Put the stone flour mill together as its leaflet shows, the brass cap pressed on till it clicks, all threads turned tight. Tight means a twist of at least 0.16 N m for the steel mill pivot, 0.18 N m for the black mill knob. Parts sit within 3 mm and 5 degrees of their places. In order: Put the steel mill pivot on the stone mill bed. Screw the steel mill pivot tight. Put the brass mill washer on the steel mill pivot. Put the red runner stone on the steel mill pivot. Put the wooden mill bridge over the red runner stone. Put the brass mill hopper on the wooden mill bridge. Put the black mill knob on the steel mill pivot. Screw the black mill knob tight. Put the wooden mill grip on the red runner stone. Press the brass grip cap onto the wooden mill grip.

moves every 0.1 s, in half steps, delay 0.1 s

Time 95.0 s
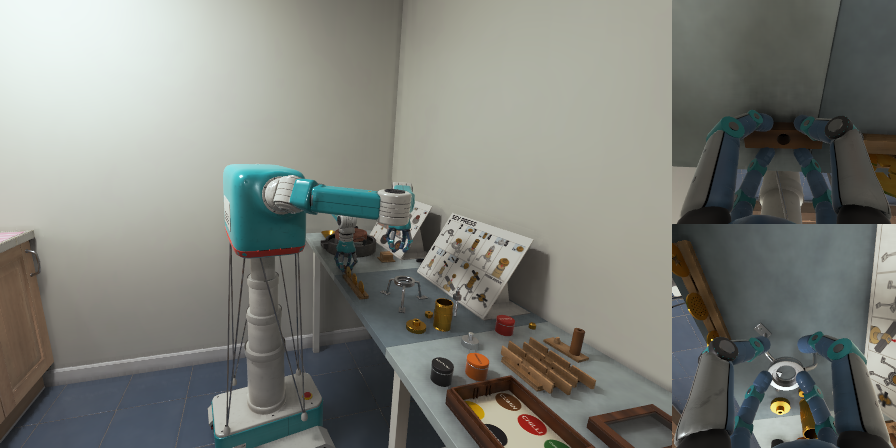C513 R562595542500600500577500436040t500473623i527500623m500527623r473500623e542543472 L515633586500600500590500456031t500522623i523500623m500478623r477500624e484561648

Lr515500493
Li487500494
L499480498i488500495
L499450498
L497422499
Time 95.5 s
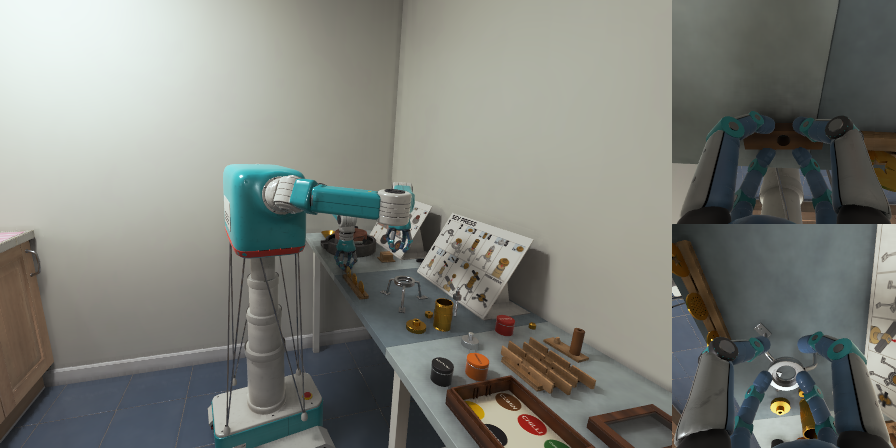C513 R563595542500600500577500436040t500473623i527500623m500527623r473500623e542543472 L515630586500600501590500456029t500521622i521500622m500479623r479500622e484560648

L497400499500498500500
L497388507
L498388518500498500500
L496400539500498500500
L495412564500498500500
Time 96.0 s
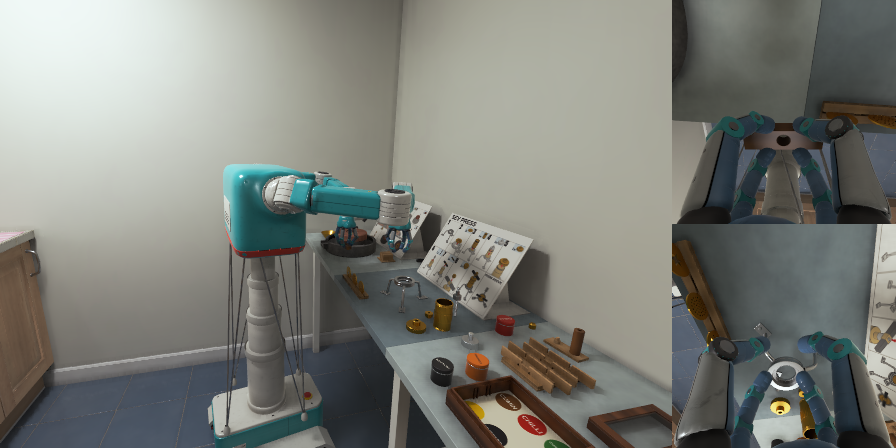C513 R563595542500600500577500436040t500473623i527500623m500527623r473500623e542543472 L515603589501600500591500458029t500521622i521500622m500479622r479500622e485546653

L495426584500498500500
L494438594
L495446598500498500500
L495452603
L500454602501498502500
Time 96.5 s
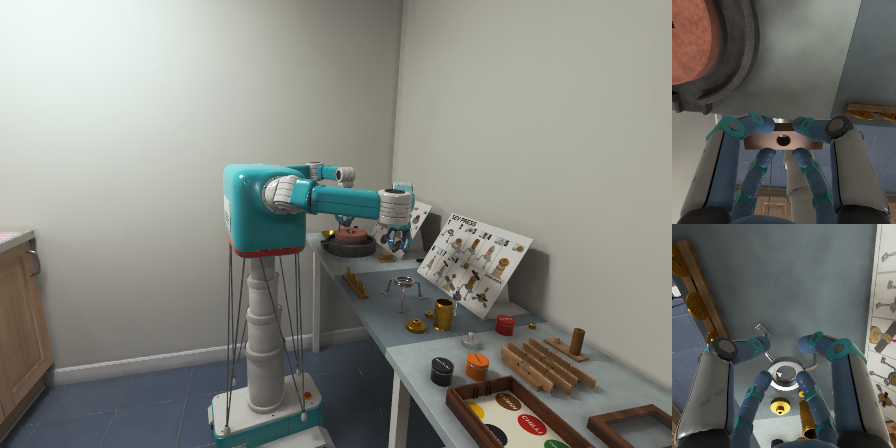C513 R563595542500600500577500436040t500473623i527500623m500527623r473500623e542543472 L513586613501600500591499459029t500521622i521500622m500479622r479500622e476535671

L503452600501498502500
L510448600500498500500
L516446598500498500500
L523448596
L526450594502498499500
